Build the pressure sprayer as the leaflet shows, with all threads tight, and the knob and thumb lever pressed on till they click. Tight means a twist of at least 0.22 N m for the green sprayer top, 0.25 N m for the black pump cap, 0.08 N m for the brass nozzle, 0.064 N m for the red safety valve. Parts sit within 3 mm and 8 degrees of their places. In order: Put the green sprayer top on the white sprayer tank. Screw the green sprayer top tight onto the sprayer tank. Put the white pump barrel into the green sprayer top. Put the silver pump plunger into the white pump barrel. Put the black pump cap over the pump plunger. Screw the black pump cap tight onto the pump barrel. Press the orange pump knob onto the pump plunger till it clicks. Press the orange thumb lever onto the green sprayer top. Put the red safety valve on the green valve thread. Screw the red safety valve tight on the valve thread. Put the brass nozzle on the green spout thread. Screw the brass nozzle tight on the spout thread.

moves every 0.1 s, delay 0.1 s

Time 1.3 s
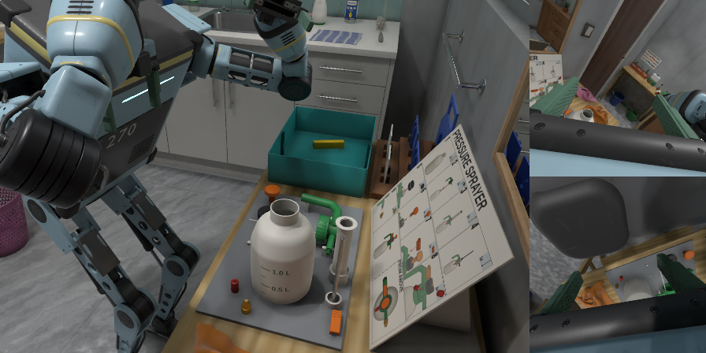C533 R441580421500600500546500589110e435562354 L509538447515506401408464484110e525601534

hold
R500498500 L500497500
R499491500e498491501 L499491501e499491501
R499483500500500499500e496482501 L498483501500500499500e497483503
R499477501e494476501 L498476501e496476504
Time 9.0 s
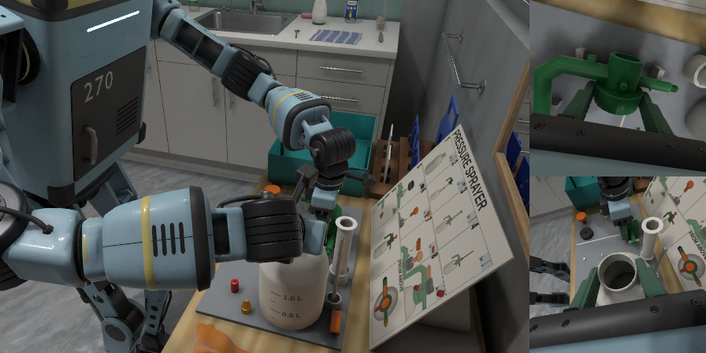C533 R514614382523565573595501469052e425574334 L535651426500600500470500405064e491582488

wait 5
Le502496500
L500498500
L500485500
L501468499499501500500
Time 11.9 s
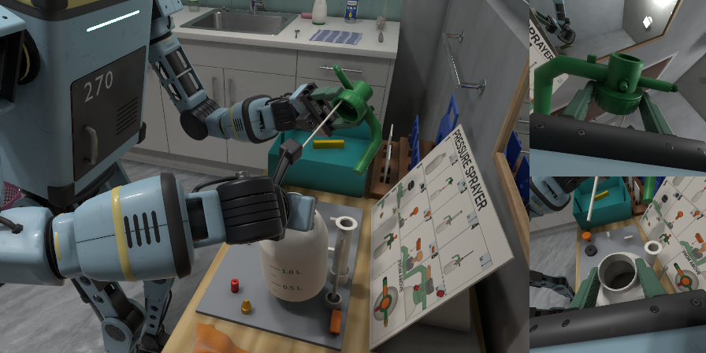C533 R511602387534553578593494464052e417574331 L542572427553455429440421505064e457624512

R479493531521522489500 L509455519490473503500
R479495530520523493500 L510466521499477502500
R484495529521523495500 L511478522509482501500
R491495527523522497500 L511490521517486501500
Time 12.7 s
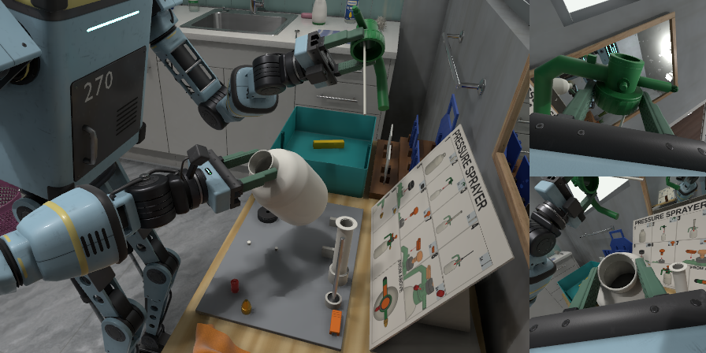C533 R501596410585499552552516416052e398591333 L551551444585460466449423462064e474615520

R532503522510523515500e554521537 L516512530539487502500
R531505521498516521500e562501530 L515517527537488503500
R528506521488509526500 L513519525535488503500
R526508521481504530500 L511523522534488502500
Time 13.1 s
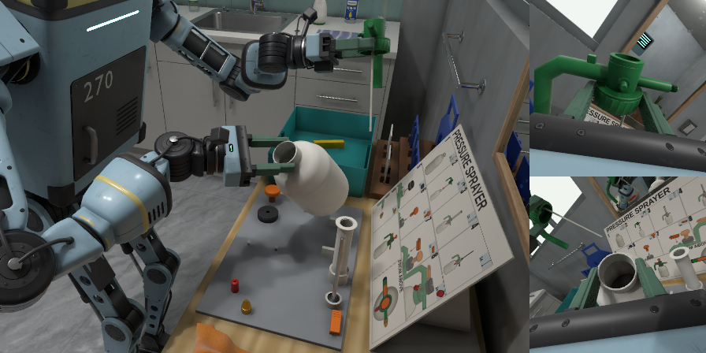C533 R515597420598512515509538408052e420601348 L559556458594485469465462414064e485602539

R524508521479501531500 L508522519530490502500
R520511519480499529500 L505514511518494501500
R516512515483499523500 L502504504
R508507508491499512500
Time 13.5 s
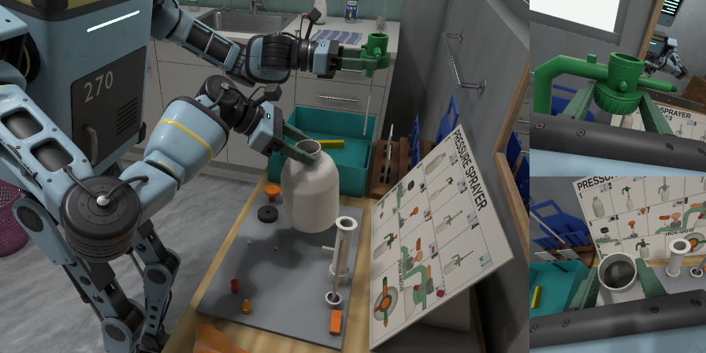C533 R526602429583556501495509400052e447587361 L562564466598499479479500402064e489596546

R502502502497500504500
R499499499500500500500 L499499499500500500500
hold
R500501500
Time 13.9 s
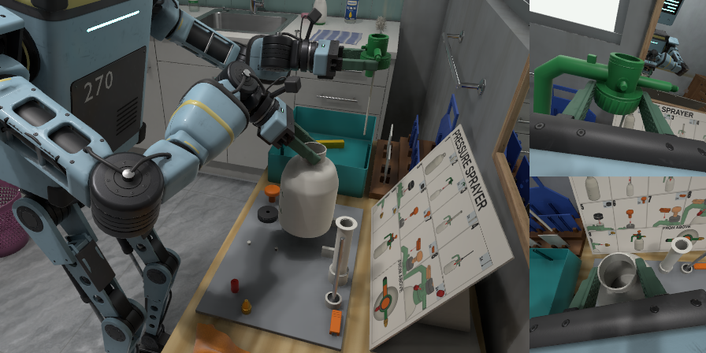C533 R528604431576565496495499400052e452583366 L562565466598499479479500402064e489596546

R500507500501500498500
R499513500501500497500
R498519500
R499520500
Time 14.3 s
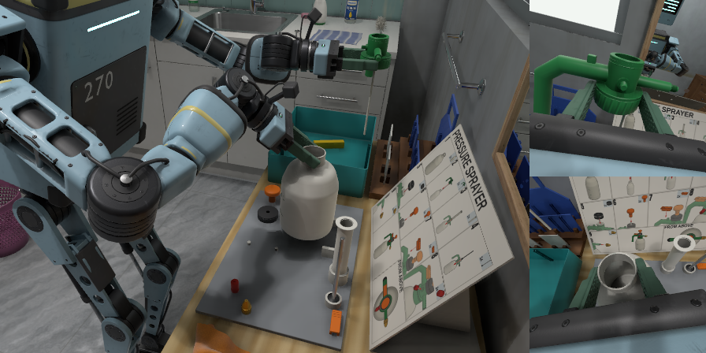C533 R528606431577564497496500400052e450585365 L562564466598499480480500402064e489596546

R500516499
R500510500
R500505500
hold
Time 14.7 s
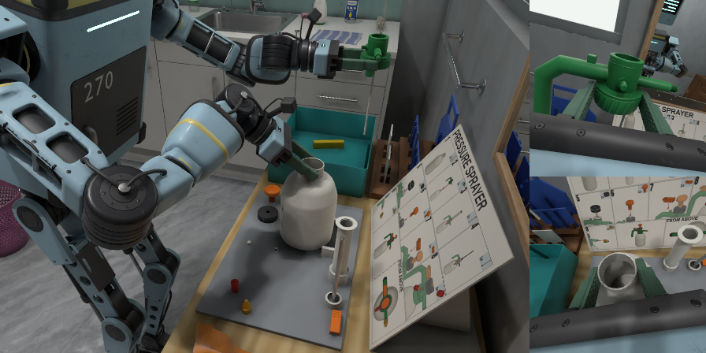C533 R527614431578563497496501400052e448589365 L562564466598499480480500402064e489596545

hold
R500501500500500500528
hold
hold
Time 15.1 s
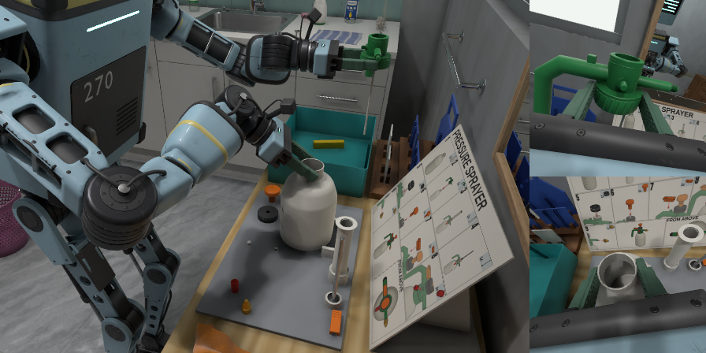C533 R527614431578562497496501400060e448589365 L562564466598499480480500402064e489596545

hold
hold
R492493500
R479484500
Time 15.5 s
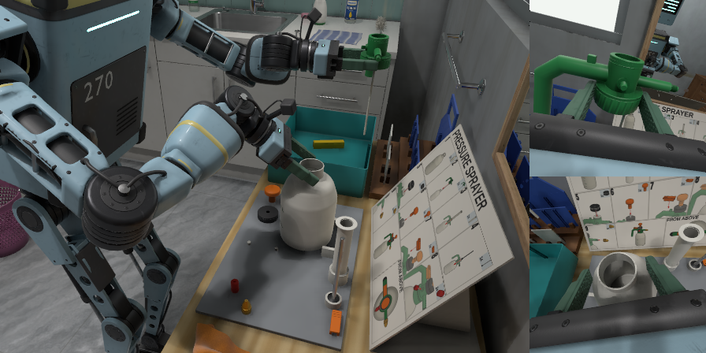C533 R527614431578563497496501400080e448589365 L562565466598499480480500402064e489596545

R474479495
R476480488500499500484
R483484475500497500500 L490499486
R490488461500495501500 L476497464
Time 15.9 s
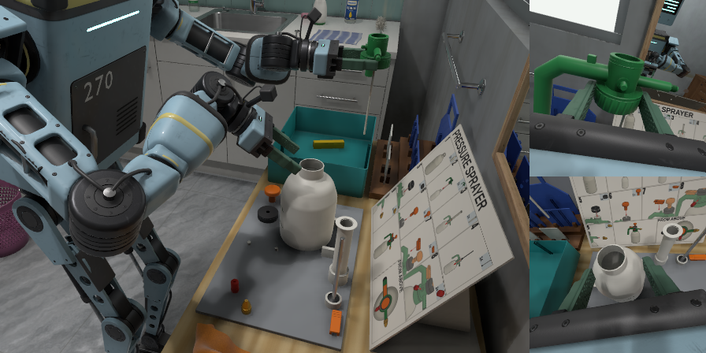C533 R517606427578562498497501400065e446587360 L562564466598499480480500402064e489596546

R494491450500494501500 L466495449
R496493444501494500500 L463494446500499500500
R501497447501493500500 L461494453
R508502454500493500500 L459493462
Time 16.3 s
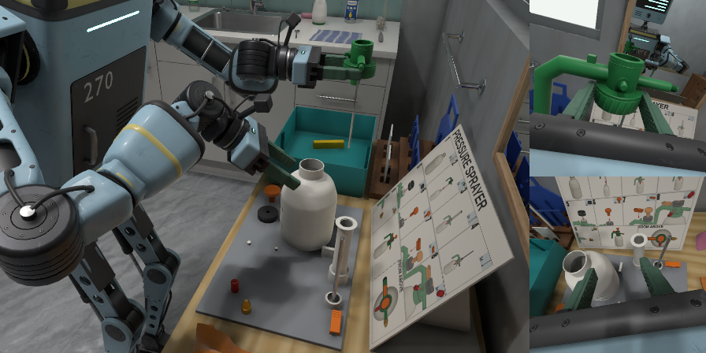C533 R515602406578563505506501400064e432580342 L547563444598499480480500402064e490599527

R517509467500493500500 L461498474
R525517481500493500500 L465506485
R530524493500493500500 L474520494
R533526503500494499500 L485532499
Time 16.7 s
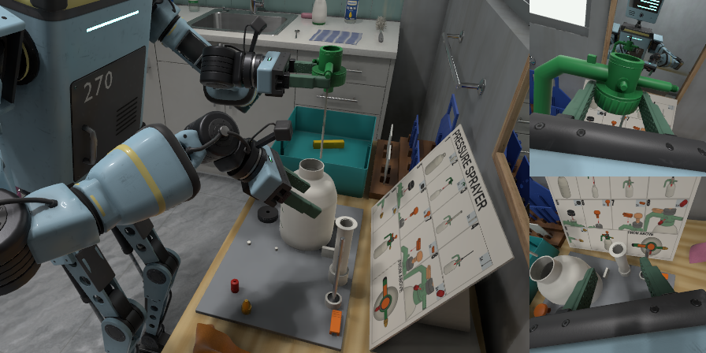C533 R521606394577563513515501401064e424576334 L533563435598499480480500402064e487601513

R524520506500496499500 L494541500
R511509503 L498545499
L499547496
R499500501 L498548493
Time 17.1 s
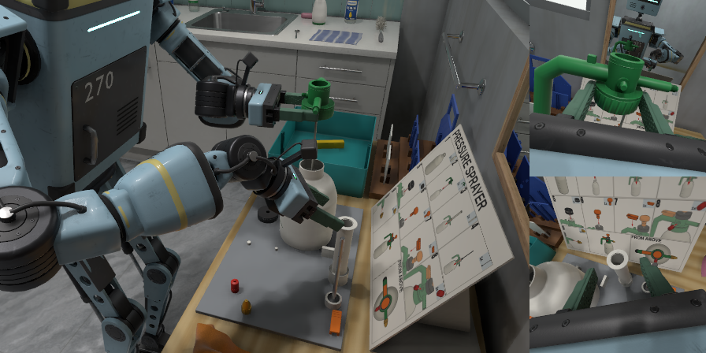C533 R531614394576562518522501402064e428579338 L528582434598499480480500402064e481608517

L498548492
L498547492
L499534494
R500500500 L499515498
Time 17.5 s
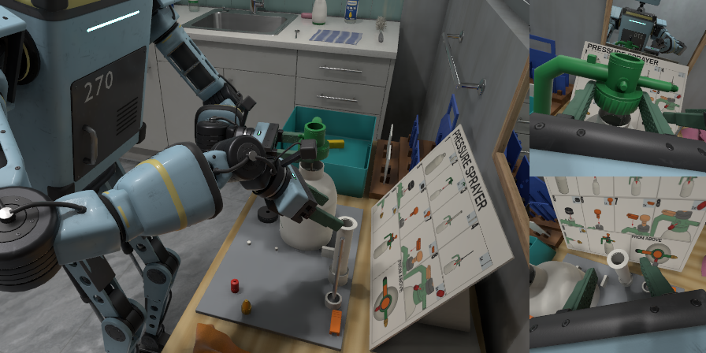C533 R531614395576562517522501402064e428579338 L528600431598499481481500402064e475614518

hold
L500500500500500501500
hold
hold
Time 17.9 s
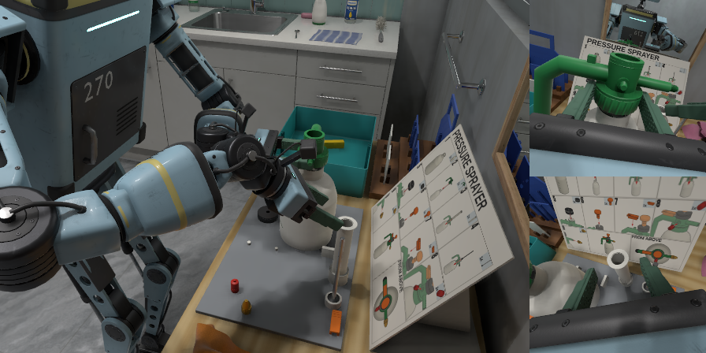C533 R531614395576562517522501402064e428579338 L528604430598500480480500402064e473615518

L500500500
L500502499
L500504499500500499500
L500505499
L500505500
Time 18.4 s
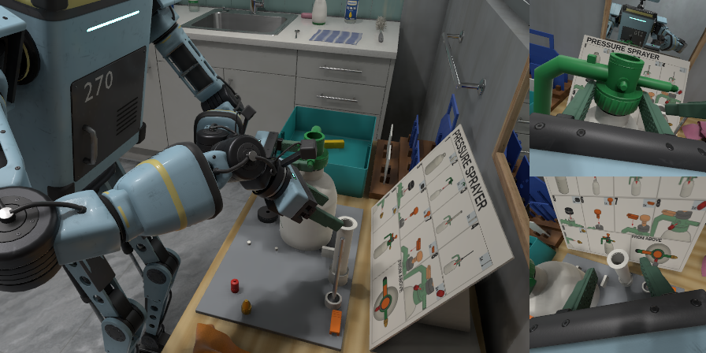C533 R531615395576562517522501402064e428579338 L528605430598499480480500402064e473615518

L500505500e502499501
L500505500
L500505500
L500505500
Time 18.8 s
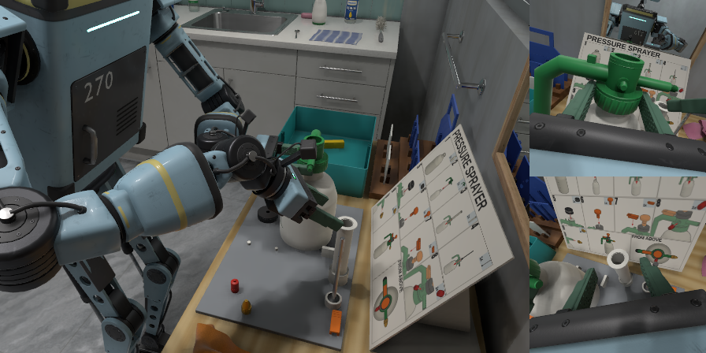C533 R531615395576562517522501402064e428579338 L528607430598499480480500402064e473615518

L500505500
L500505500
L500505500
L500504500
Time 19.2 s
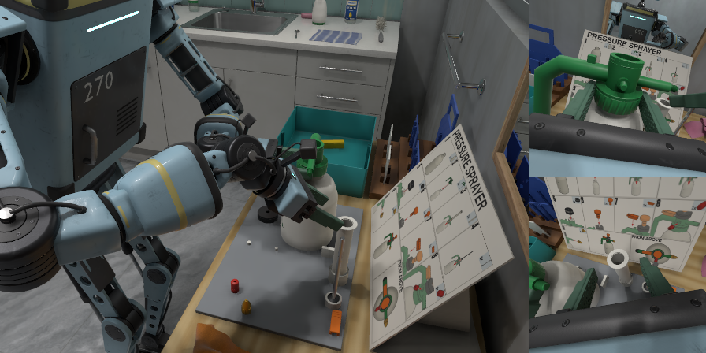C533 R531614395576562517522501402064e428579338 L528609430598499480480500402064e473616518

L500500500
hold
hold
hold
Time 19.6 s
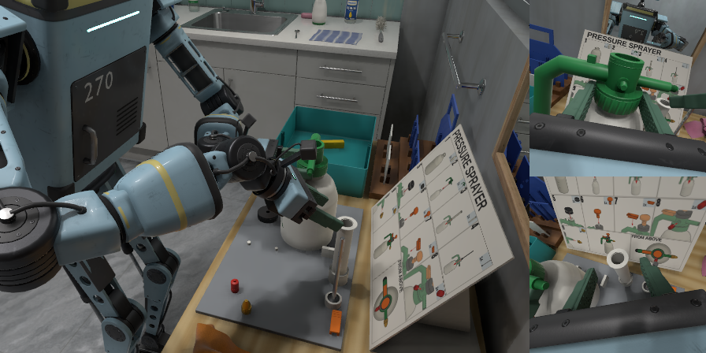C533 R531615395576562517521501402064e428579338 L528609430598499480480500402064e473616518

hold
hold
R511508503 L500500500500500500523
R522517505 L497500500
R523519506 L483500503499501500500
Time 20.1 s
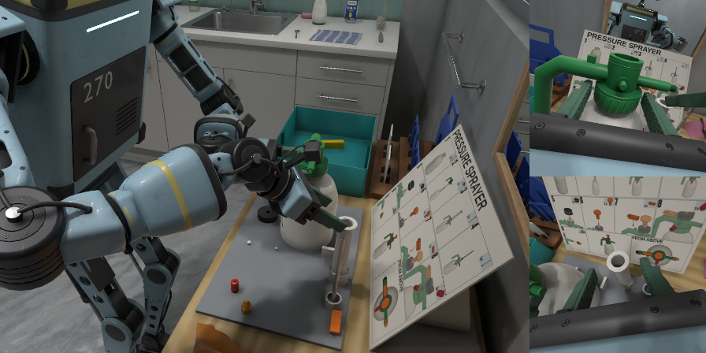C533 R534617396576562518522501402064e430580340 L528609430598499480480500402080e473616518

R518514504499500500463 L468499506498502500500
R509507502 L465496506493506500500
L471493504486512499471
R500501500 L479490501478520499500
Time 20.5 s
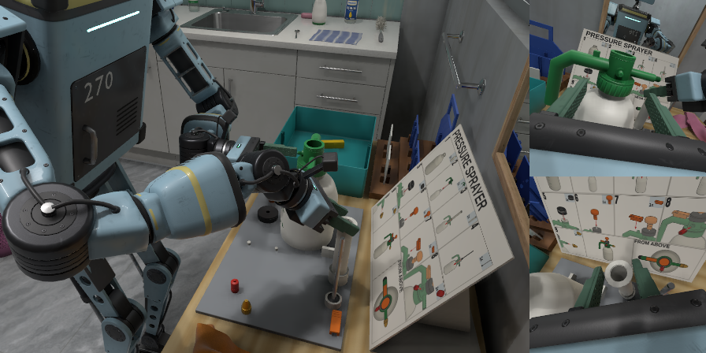C533 R541622397576562517522500402041e435582345 L515608432596498474474492404087e469618522

L485487499473527501500
L488484498471532504500e513484545
L488482497471535507500e515479544
L489484496476536511500e515475541
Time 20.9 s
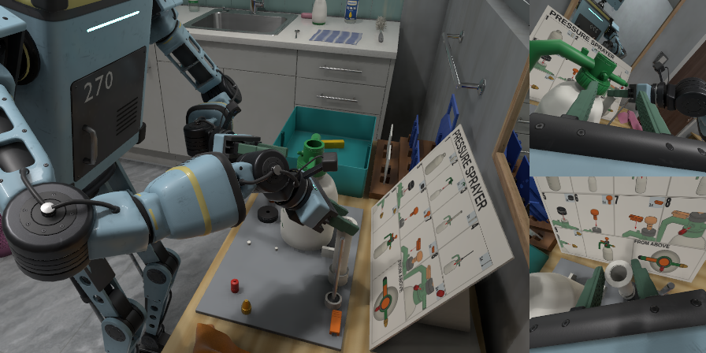C533 R541622397576562517522500402040e435582345 L508602432579483441440456433058e471615539

L490485497482536515500
L493488498488534518500
L495490498494531519500
L497491497497528519500e510482516
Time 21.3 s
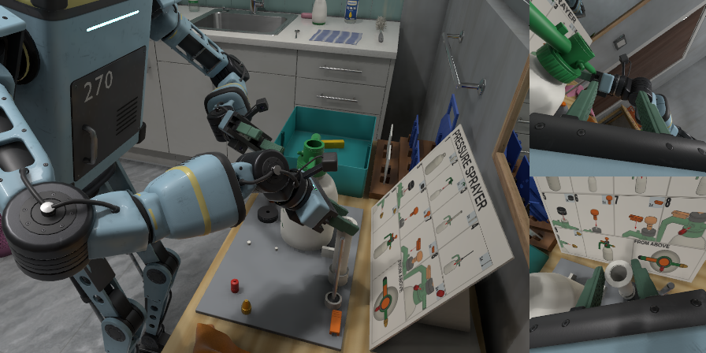C533 R541622397576562517522500402040e435582345 L505597431549479416430432477058e476605554

L500493497502526521500
L503495496506525522500
L504495497509522523500
L504498497513518523500e525469499
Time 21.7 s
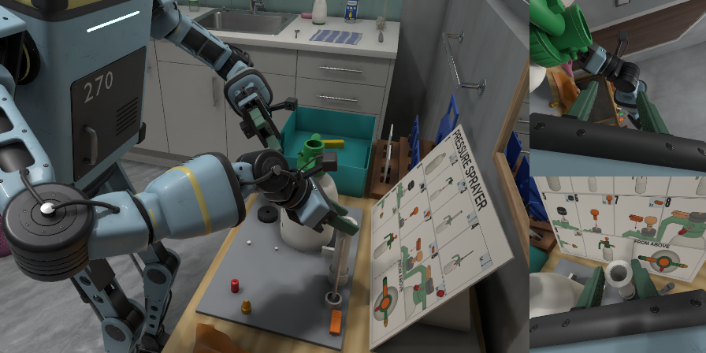C533 R541622397576562517522500402040e435582345 L504593429517490402450413500058e479599559

L507497498515514521500e528463496
L508500498517511522500e527463493
L508500498520508523500e529456490
L509499498523505522500e528452487
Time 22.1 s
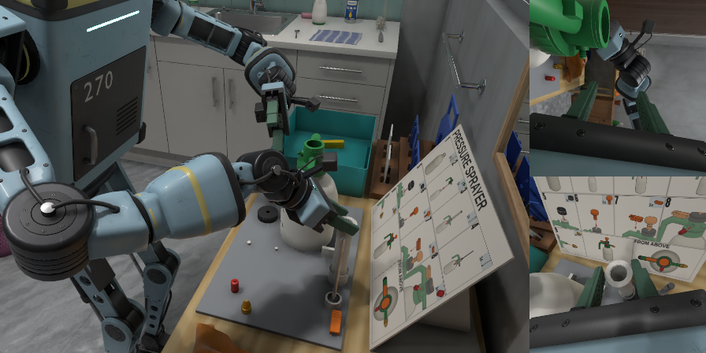C533 R541622397576562517522500402040e435582345 L506593428494513401481403488058e490586557

L511499499526501523500
L511500499531497524500
L513499500534492524500
L514499500535486521500
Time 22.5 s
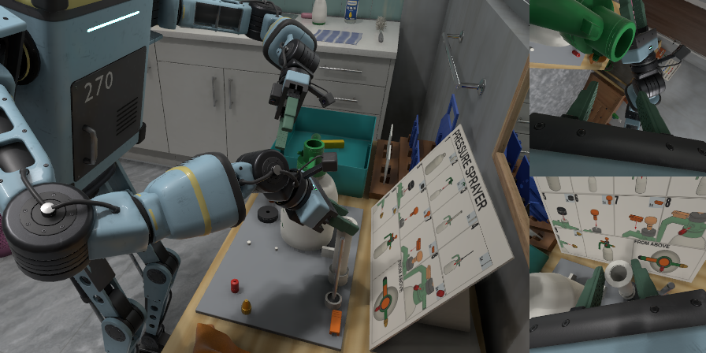C533 R541622397576562517522500402040e435582345 L511593427480550416518418446058e501564550

L514499501535481518500
L515498502535476516500
L515497502534472513500
L514497502532470509500
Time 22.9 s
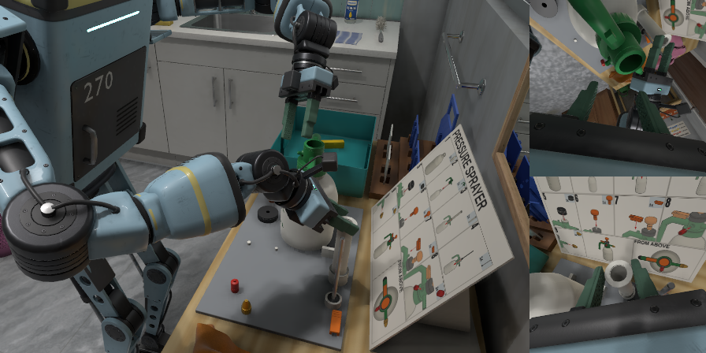C533 R541622397576562517522500402040e435582345 L518592428484582446557463427058e506542535

L513497502529469505500
L512497502525469502500
L511497502523470500500e488473458
L511497503522470499500e486478457
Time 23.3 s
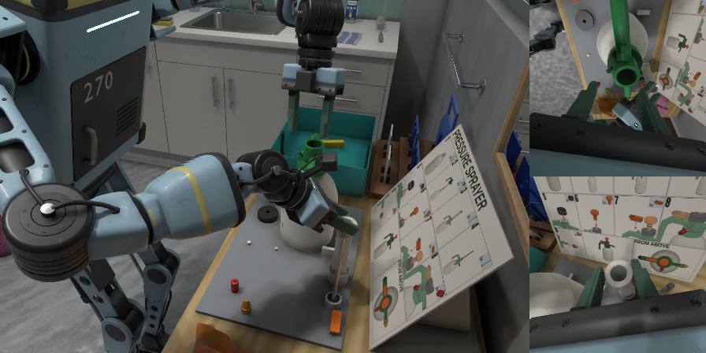C533 R541622397576562517522500402040e435582345 L522591429494597475585492447058e504527516

L509496502519474498500e487487462
L505498501510485498500e492493479
Le498498493
L501500501500500500500
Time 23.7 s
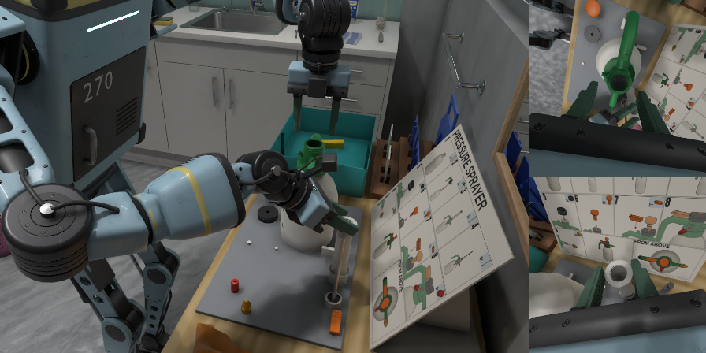C533 R541622397576562517522500402040e435582345 L526590430500600499598499480058e499520502

hold
hold
hold
R500482500
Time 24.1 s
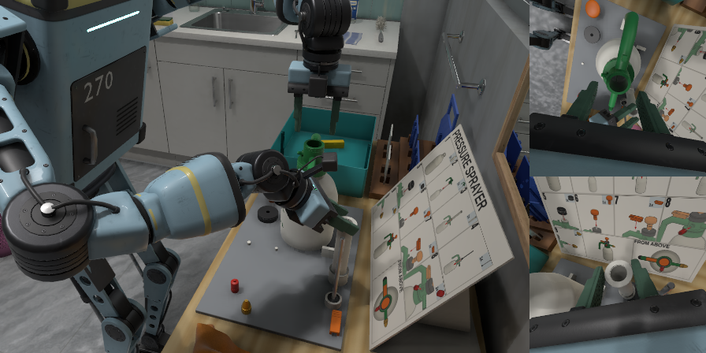C533 R541622397576562517522500402040e435582345 L526590430500600499598499480058e499520502

R500463500 L500500500
R501450499
R500449499
R500443499
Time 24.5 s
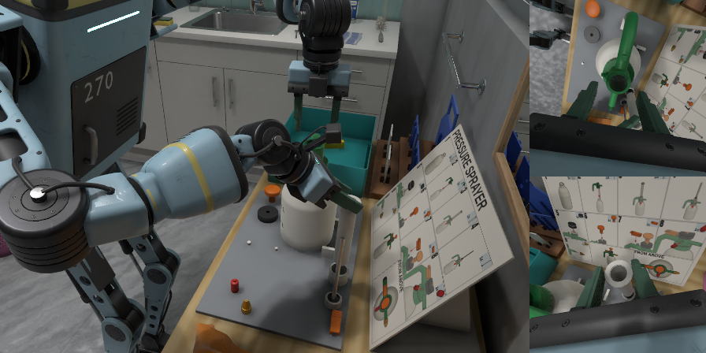C533 R541606397576562517521500402040e436576343 L526590430500600499598499480058e499520502

R499439499
R499437497
R499437496
R498438492
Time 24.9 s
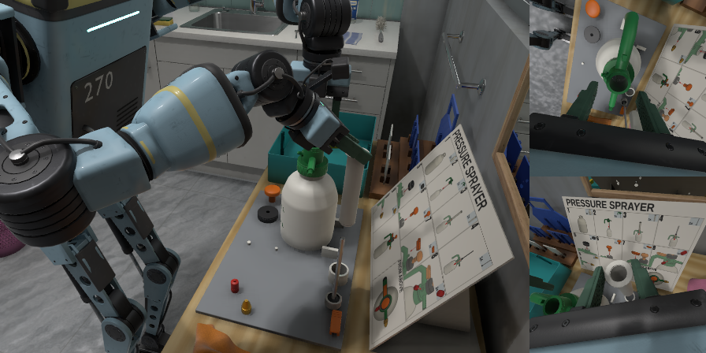C533 R541580396576562517522500402040e439563341 L526590430500600499598499480058e499520502

R496443487
R494451479
R493461476
R495478484
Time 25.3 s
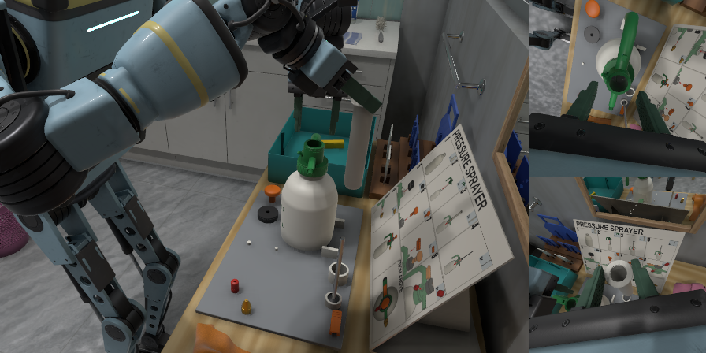C533 R539556389576563517521500402040e439551339 L526590430500600499598499480058e499520502

R498493495
hold
hold
L501512500501500500500
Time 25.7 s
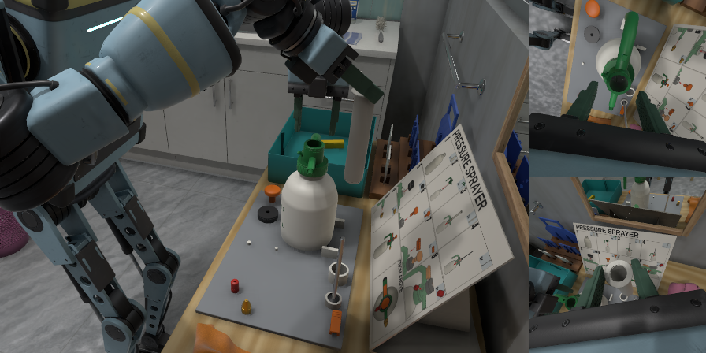C533 R538553386576563517521500402040e437548337 L526590430500600499598499480058e499520502

L501524501
L501526501
R501500500 L501519500500500500471
L500511500
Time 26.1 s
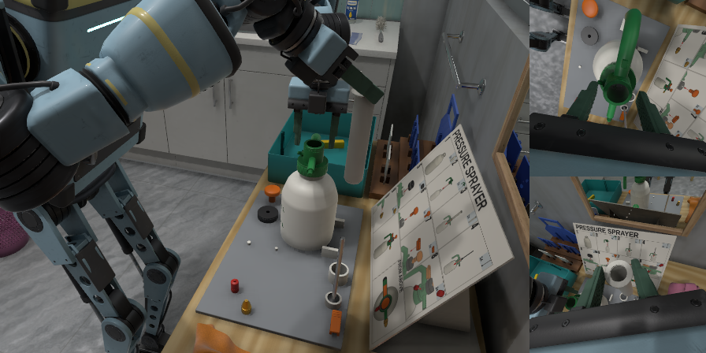C533 R538553386576563517521500402040e437548337 L527599430500600500598500480058e500524501

hold
hold
L500501500500504500500
L500503500500523500500
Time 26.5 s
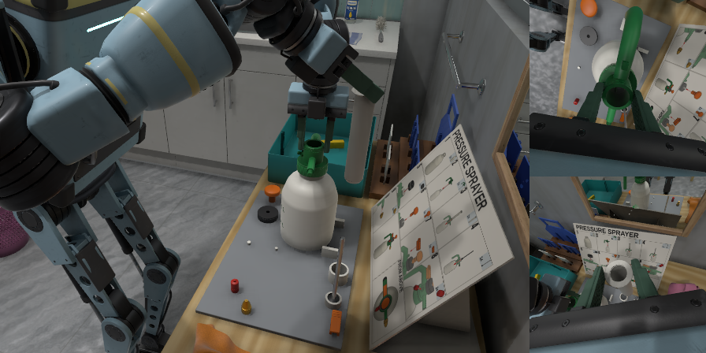C533 R538553386576563517521500402040e437548337 L527600430500600500598500479041e501526500

R500500500 L500504500500544500500
L500505500500555500500
L500505500500557500500
L500505500500557500500
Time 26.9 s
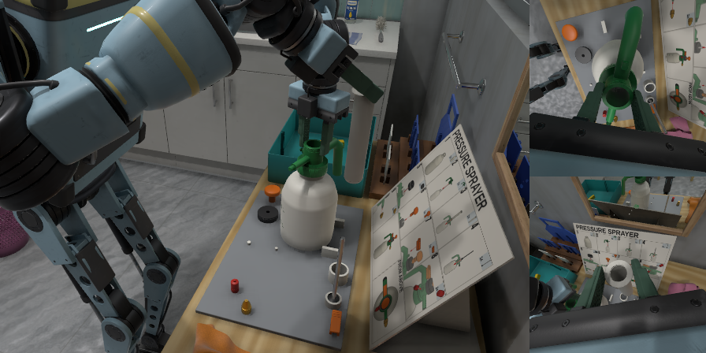C533 R538553386576563517521500402040e437548337 L527600430500600500573500432041e501528501

L500505500500557500500
L500505500500557500500
L500505500500557501500
L499505501500557501500e502506502
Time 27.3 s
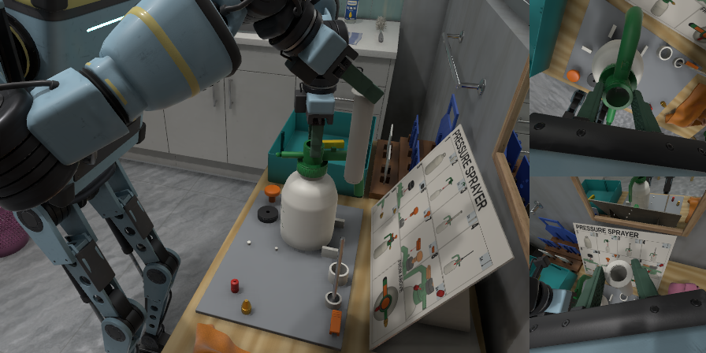C533 R538553386576563517521500402040e437548337 L527600430501600500486500401041e503532502

L499505501500557501500
L500505501500557501500
L500505501500557501500
L500505500500557501500
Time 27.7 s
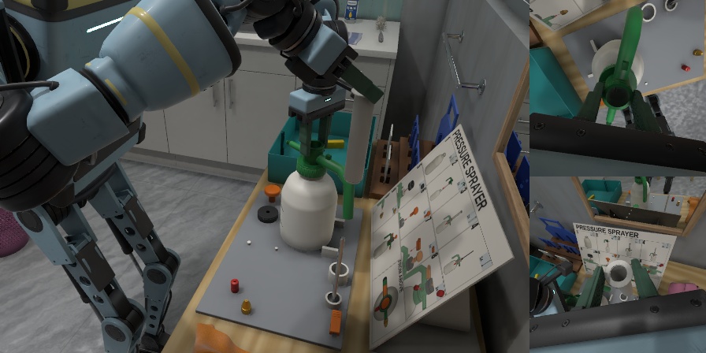C533 R538553386576563517521500402040e437548337 L527601430501600500417500444041e503534503

L500505501500557501500
L500505501500557501500
L500505501500557501500
L500505501500556500500e501505500
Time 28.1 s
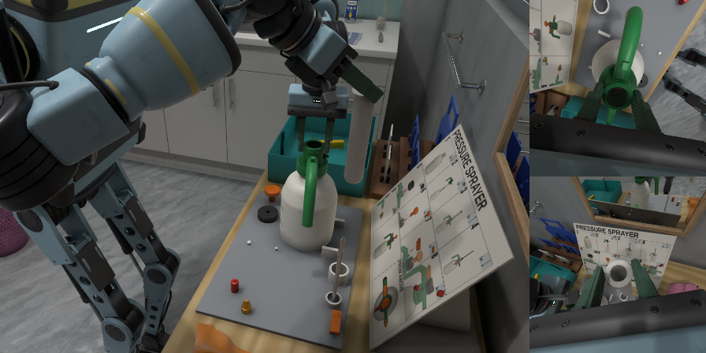C533 R538553386576563517521500402040e437548337 L526601430501600500403501526041e504537504

L500505501500557500500e500503500
L501505500500557500500
L501505500500557500500
L501505500500557500500
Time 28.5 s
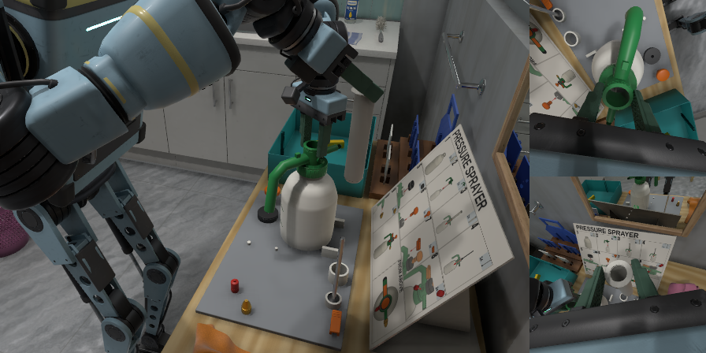C533 R538553386576562517521500402040e437548338 L526601430500600500455501589041e504538504

L501505501500557500500
L501505500500556500500
L501505500500556500500
L501505500500557500500
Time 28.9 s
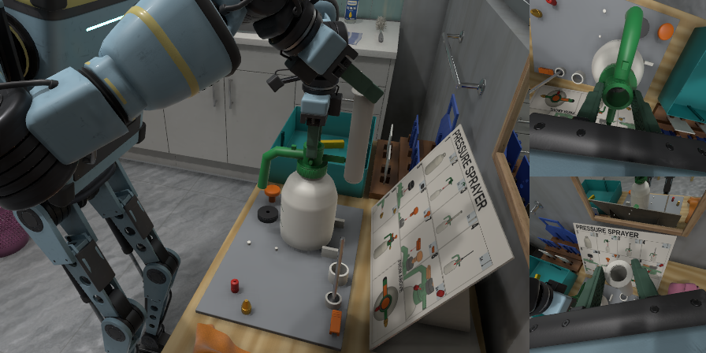C533 R538553386576563517521500402040e437548338 L526601430500600500537500593041e504540504

L501505500500555500500
L501504500500540500500
L501503500500524500514
L500503500500512500513
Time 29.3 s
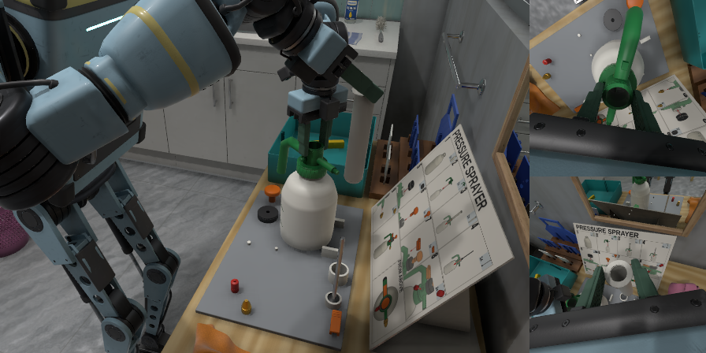C533 R538553386576563517521500402040e437548338 L526601430500600500587500550042e504542504

hold
hold
L500499500500496500500
L500493500500477500500e500492500
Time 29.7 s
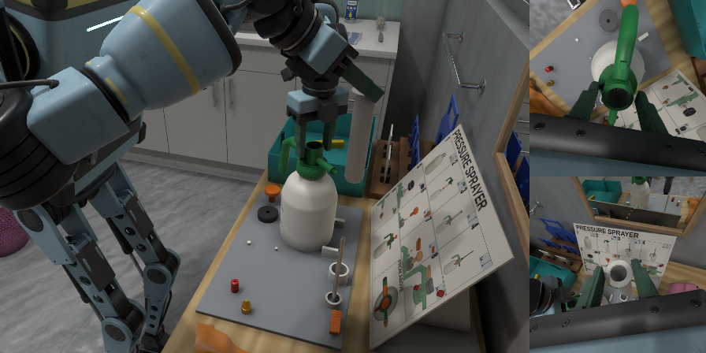C533 R538553386576562517521500402040e437548338 L526602430500600500590500544054e505543504

L500488500500456500500e499488500
L500491500500447500500e499491500
L500496500500445500500
L500501500500445500500
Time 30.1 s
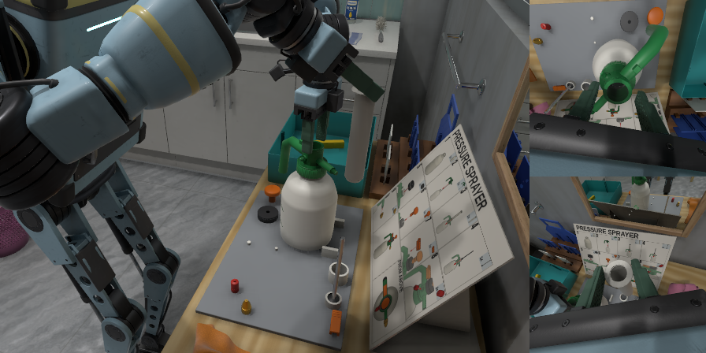C533 R538552386576562517521500402040e437548338 L527598430500600500554500584054e504539505

L501500499500445500500
L500500500500445500500
L500501500500445500500
L500501500500445500500e499494499
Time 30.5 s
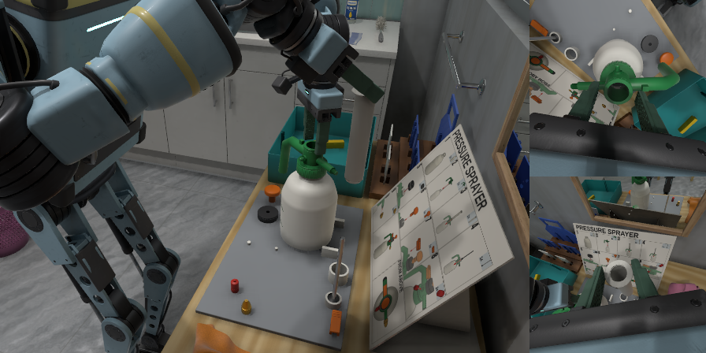C533 R538553386576563517521500402040e437548338 L527598430500600500475500597054e504538504

L500500500500445500500
L500499500500445500500
L499500500500445500500
L500501500500445500500
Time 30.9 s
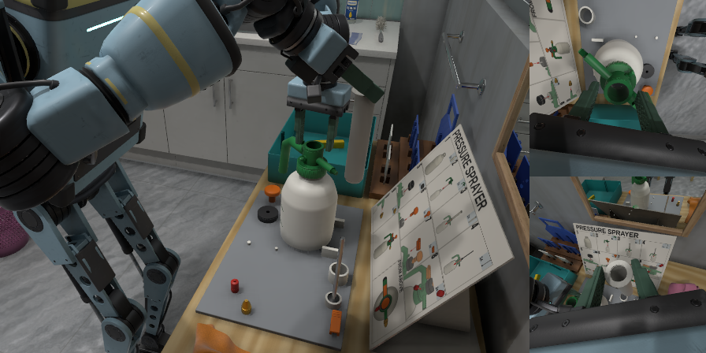C533 R538553386576563517521500402040e437548338 L527598430500600500407500537054e504536504

L500501500500445500500
L500500500500445500500e498491499
L500500500500445500500
L500500500500445500500
